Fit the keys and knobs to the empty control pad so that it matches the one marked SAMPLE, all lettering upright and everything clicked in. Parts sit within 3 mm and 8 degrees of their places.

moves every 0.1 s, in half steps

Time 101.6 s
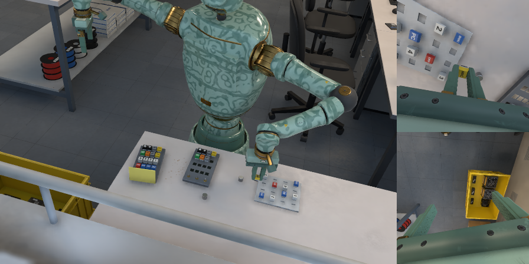C540 R398693610499600499500499400110e421660676 L573756488500600500400500495017e636675510

L409484569502414499500
L408490567502412499500e389428440
L408498567500412500500e377446448
L408502567498414501500e365458459
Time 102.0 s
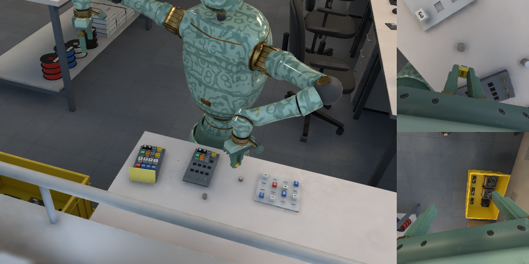C540 R398693610499600499500499400110e421660676 L552754502501600499423500436017e612659497

L411506563498418501500e365468470
L419510557500426500500e375486480
L439510543501444502500e405492492
L460506528501462502500e440494500
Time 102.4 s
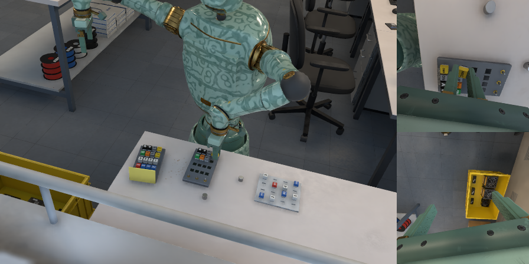C540 R398693610499600499500499400110e421660676 L535756514500600498466499406017e586655492

L480502514499480503500e471500501
Le491502500
L498500501500500500500
hold
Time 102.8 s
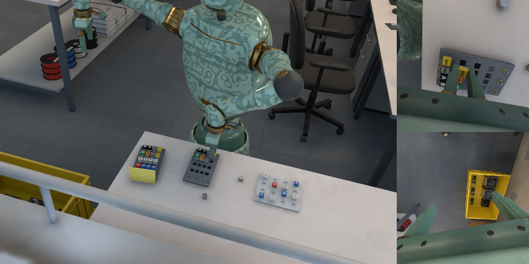C540 R398693610499600499500499400110e421660676 L532756516500600498474498403017e582654492

hold
L501500502509500500500
L501500502518500500500
L503500501520500499500
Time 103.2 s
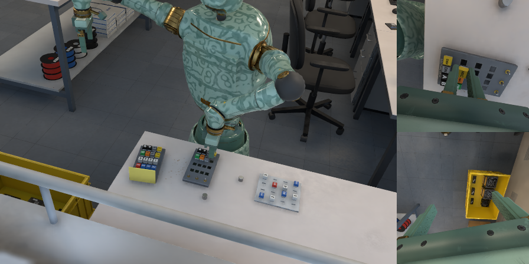C540 R398693611499600499500499400110e421660676 L532756516500600505474505404017e584655492

L502502499517500498500
hold
L500500500504500500500
hold
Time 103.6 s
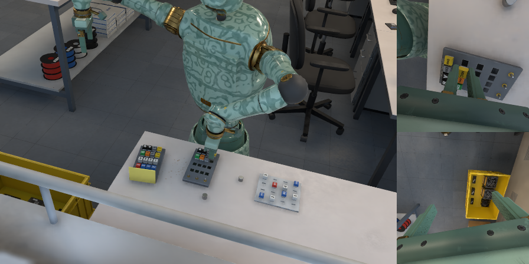C540 R398693610499600499500499400110e421660676 L532757515501599513474513404017e586657492

hold
L504508503
L504516503500502500500
L503520501
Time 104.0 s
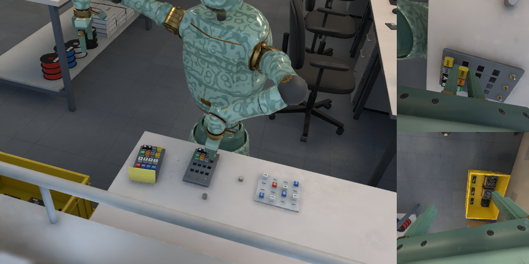C540 R398693611499600499500499400110e421660676 L533759516501599513473513405017e586658491

L500520500
L501520502
L501518502
L502514499
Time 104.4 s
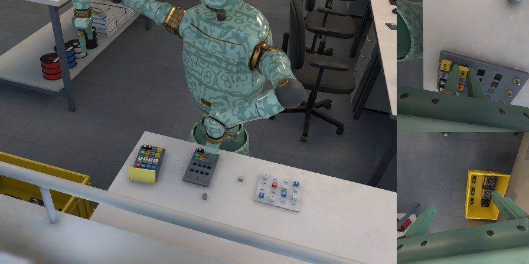C540 R398693610499600499500499400110e421660676 L533763516501599513473513405017e584661491

L502514499
L503516501
L505518502
L505518502
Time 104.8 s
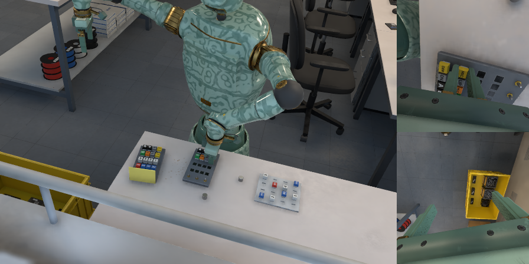C540 R398693611499600499500499400110e421660676 L533765516501599513473513405017e583662491

hold
hold
L503508501
L501502502499500498510
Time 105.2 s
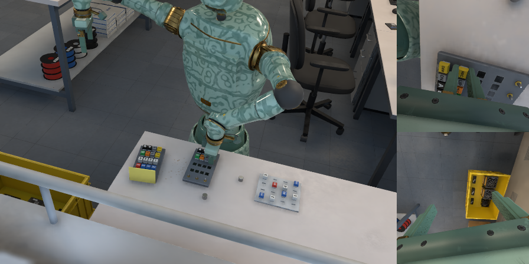C540 R398693611499600499500499400110e421660676 L533765516500599513473513405017e583662491

L501500502
hold
hold
L500496500
L500490500e509500500
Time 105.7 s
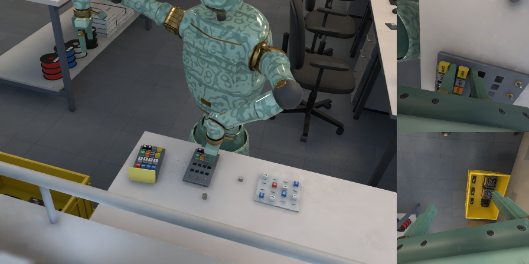C540 R398693610499600499500499400110e421660676 L533765516501599512473512404027e583662491

L501482502
L501474502
L505468497500502500500
L530474488500518500500
